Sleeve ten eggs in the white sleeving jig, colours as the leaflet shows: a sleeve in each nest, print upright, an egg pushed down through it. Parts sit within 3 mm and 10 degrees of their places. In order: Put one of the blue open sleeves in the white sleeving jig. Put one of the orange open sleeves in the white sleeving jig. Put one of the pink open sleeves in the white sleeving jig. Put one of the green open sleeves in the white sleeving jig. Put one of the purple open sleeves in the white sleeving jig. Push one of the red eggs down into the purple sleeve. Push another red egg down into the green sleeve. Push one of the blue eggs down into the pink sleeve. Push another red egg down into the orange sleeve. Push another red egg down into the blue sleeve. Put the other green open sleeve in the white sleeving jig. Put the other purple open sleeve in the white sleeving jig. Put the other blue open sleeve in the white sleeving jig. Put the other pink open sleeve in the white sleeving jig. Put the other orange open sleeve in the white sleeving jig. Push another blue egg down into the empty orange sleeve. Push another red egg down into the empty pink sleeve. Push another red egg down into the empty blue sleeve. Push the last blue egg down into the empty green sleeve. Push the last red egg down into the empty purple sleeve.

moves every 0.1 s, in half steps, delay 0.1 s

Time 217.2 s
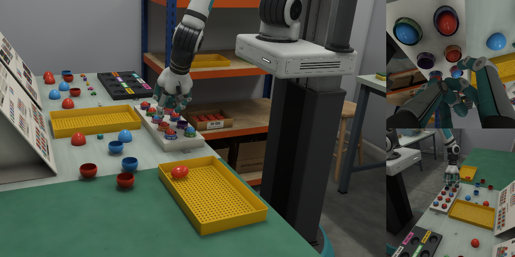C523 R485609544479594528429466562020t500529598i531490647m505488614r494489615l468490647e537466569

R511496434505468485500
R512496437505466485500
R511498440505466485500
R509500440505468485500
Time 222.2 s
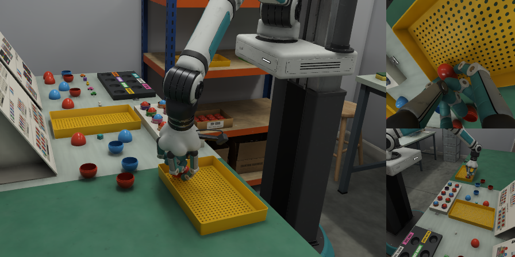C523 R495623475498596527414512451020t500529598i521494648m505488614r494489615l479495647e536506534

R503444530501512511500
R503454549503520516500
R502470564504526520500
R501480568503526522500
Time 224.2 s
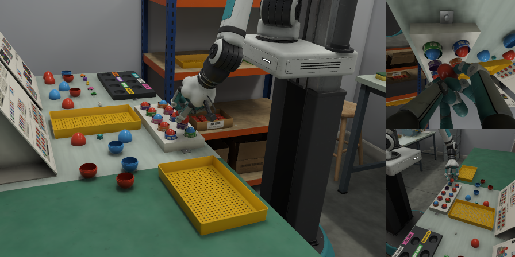C523 R496607534456580542428441536020t500529598i521494648m505488614r494489615l479495647e548471555

R502502558494516519500
R503508549495514515500
R502512539496512513500
R501518523
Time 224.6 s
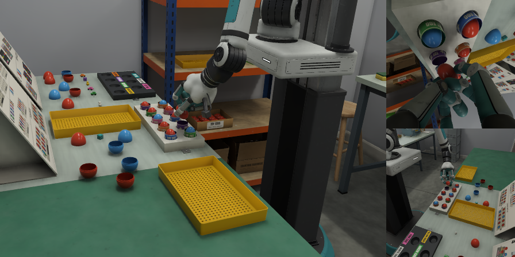C523 R496608545451575543441434547020t500529598i521494648m505488614r494489615l479495647e548469557

R503524511499502504500
R503522505
R501516503
R501508503
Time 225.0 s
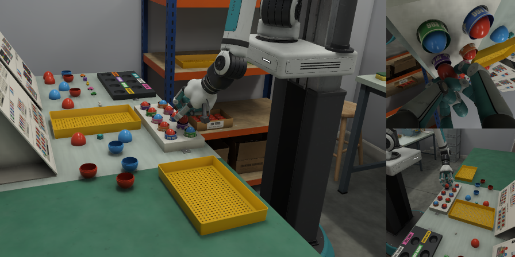C523 R496613547449574544444433549020t500529598i521494648m505488614r494489615l479495647e546472554

hold
hold
Ri509497500l491497499
Ri508497499l492497499
Ri508497499
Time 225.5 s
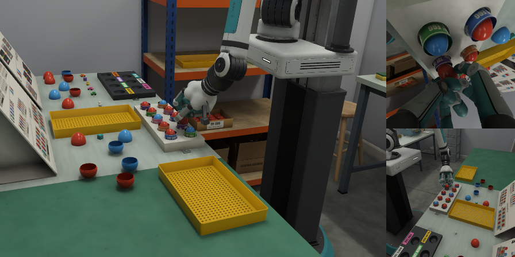C523 R496614547449574544444433549020t500529598i522494648m505488614r494489615l478494647e546473553

Ri508497500l490497500
Ri504499500l495498501
Rl498499501
Ri500500499
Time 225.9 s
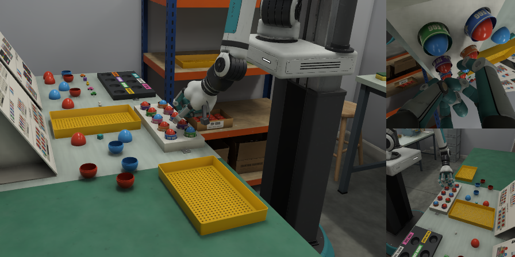C523 R496614547449574544444433549020t500529598i531490647m505488614r494489615l468491646e546473553

hold
hold
R504482501l501499500
R513464500
R528450499
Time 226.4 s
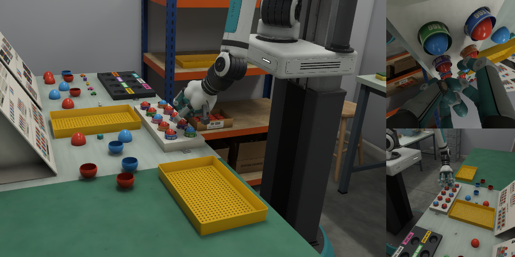C523 R496613547449574544444433549020t500529598i531490646m505488614r494489615l469490647e546472554

R544442495
R558434489
R569430489
R575432489
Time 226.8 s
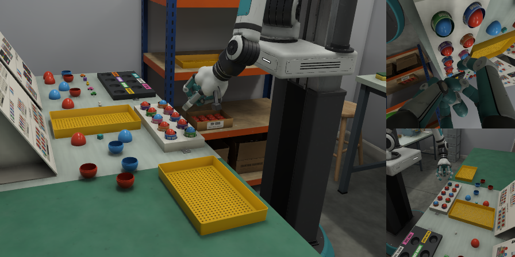C523 R505601545449574543444433549020t500529598i531490646m505488614r494489615l469490647e555463561

R578434487
R574440486
R567448488
R557464491
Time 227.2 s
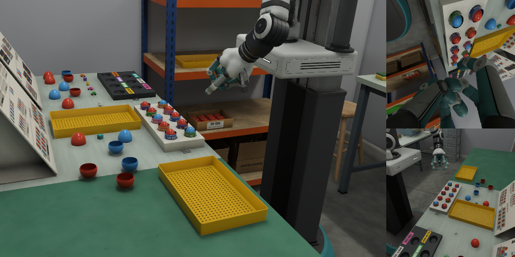C523 R521586542449574543444433549020t500529598i531490646m505488614r494489615l469490647e566456571

R547480492
R527492496
R509498499
hold
